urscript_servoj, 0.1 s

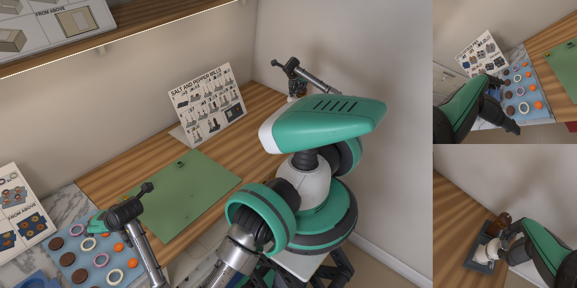R joints 47 80 -26 90 44 -104 83, 436 -617 187, 1 0 -100, 2 -100 0, 17, tips 15 31 124, 23 63 125, 6 63 125, -10 43 56, -22 42 51. L joints -4 55 55 126 63 -108 16, 342 480 239, 0 0 -100, -96 -26 0, 96, tips 15 12 123, 21 -106 124, 4 -106 125, -13 -107 122, -28 -104 102. Torso joints 266. Base. Camera -231 654 1037, 52 -55 -65, -73 -69 0
servoj([0.8186, 1.4017, -0.4451, 1.5688, 0.7712, -1.8177, 1.4531]) # right
rq_move(209) # right
set_thumb([0.015, 0.031, 0.124]) # right
set_index([0.023, 0.063, 0.125]) # right
set_middle([0.006, 0.063, 0.125]) # right
set_ring([-0.010, 0.043, 0.056]) # right
set_little([-0.022, 0.042, 0.051]) # right
servoj([-0.0661, 0.9587, 0.9660, 2.2061, 1.1034, -1.8778, 0.2789]) # left
rq_move(0) # left
set_thumb([0.015, 0.012, 0.123]) # left
set_index([0.021, -0.106, 0.124]) # left
set_middle([0.004, -0.106, 0.125]) # left
set_ring([-0.013, -0.107, 0.122]) # left
set_little([-0.028, -0.104, 0.102]) # left
set_torso([0.266])
set_base([0.000, 0.000, 0.0000])

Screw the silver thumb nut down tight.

servoj([0.8655, 1.3379, -0.4519, 1.5335, 0.6993, -1.9116, 1.4897]) # right
rq_move(249) # right
set_thumb([0.016, 0.041, 0.121]) # right
set_index([0.023, 0.058, 0.123]) # right
set_middle([0.006, 0.056, 0.122]) # right
set_little([-0.021, 0.041, 0.052]) # right
servoj([-0.0664, 0.9560, 0.9698, 2.2086, 1.1041, -1.8803, 0.2777]) # left
set_base([0.000, 0.000, 0.0001])
